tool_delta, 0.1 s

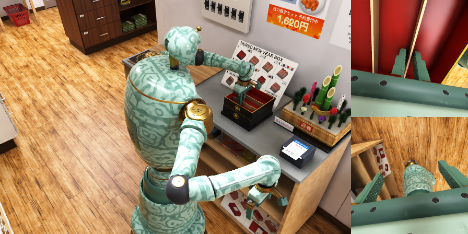R 270 954 612, 1 100 1, -72 1 -69, 110. L 332 1015 1319, -1 100 0, -76 -1 -64, 16. Base. Camera 1112, -2 65 76, 100 4 0

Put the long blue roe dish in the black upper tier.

R500500500 L500500494
